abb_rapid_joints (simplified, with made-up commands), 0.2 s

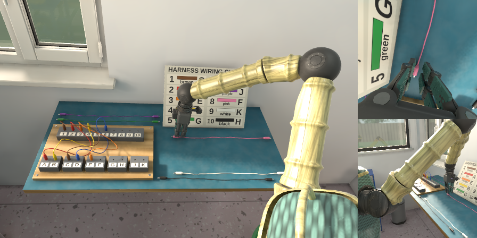R joints 162 42 -4 113 -50 -52 -23, 620 -490 46, 3 2 -100, -62 79 -1, 19. Torso joints 464. Base. Camera 204 245 931, 37 -62 -69, -81 -58 10
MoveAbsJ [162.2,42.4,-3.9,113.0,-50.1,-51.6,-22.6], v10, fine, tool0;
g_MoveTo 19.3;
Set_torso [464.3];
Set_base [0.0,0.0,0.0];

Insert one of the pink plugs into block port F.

MoveAbsJ [160.9,42.1,-3.5,112.6,-49.9,-51.9,-22.6], v40, fine, tool0;
g_MoveTo 18.0;
Set_base [0.0,0.1,0.0];
